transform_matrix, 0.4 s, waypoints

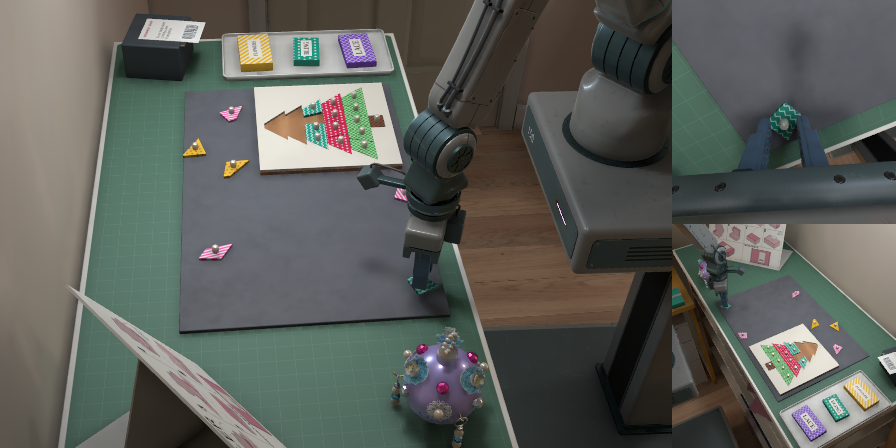R 395 241 35, 0 0 -100, -33 -94 0, 25. Camera 600 1120 924, -7 -74 -67, -100 7 3
matrix: 0.944 -0.329 0.003 0.395 -0.329 -0.944 -0.003 0.241 0.004 0.002 -1.000 0.035; gripper: 0.025

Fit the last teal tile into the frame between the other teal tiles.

matrix: 0.945 -0.328 0.003 0.395 -0.328 -0.945 -0.003 0.242 0.004 0.002 -1.000 0.027
